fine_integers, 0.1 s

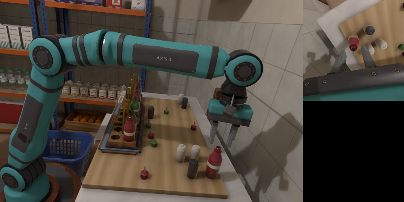R 825 -164 155, 0 0 -100, -98 18 0, 40. Camera 603 -657 472, 0 92 -39, 99 4 9
82454,-16378,15505,-20112,24105,37,4002

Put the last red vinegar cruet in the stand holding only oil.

82458,-16432,15163,-20113,24104,43,4002
